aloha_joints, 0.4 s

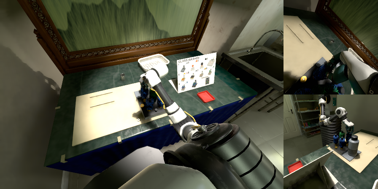R joints 16 27 111 26 -87 7, 499 -341 215, 0 0 -100, 100 4 0, 13, tips 15 33 124, 24 61 125, 6 60 125, -9 41 58, -21 40 53. Torso joints 396. Base. Head -32 49. Camera 63 -47 745, 55 -34 -76, -52 -85 0
[0.282, 0.464, 1.931, 0.449, -1.512, 0.122, 0.14, 0.015, 0.033, 0.124, 0.024, 0.061, 0.125, 0.006, 0.060, 0.125, -0.009, 0.041, 0.058, -0.021, 0.040, 0.053, 0.396, 0.000, 0.000, 0.000, -0.550, 0.851]

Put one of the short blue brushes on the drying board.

[0.514, 0.179, 1.694, 0.162, -1.543, 0.041, 0.00, 0.018, 0.058, 0.113, 0.022, 0.048, 0.120, 0.005, 0.047, 0.119, -0.010, 0.041, 0.057, -0.021, 0.040, 0.052, 0.396, 0.000, 0.000, 0.000, -0.548, 0.850]
